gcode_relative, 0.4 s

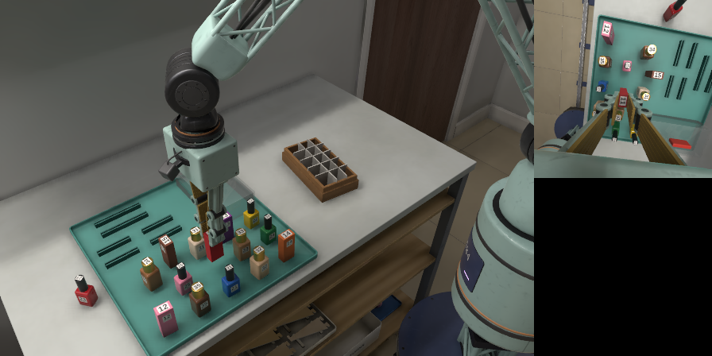R 740 186 130, 0 0 -100, 73 -68 0, 19. Base. Camera 528 831 827, 11 -76 -64, -99 -13 -2

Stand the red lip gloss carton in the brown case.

G91 G1 X-61.9 Y-70.4 Z48.0 A0.0 B-0.2 C17.3 S14.5
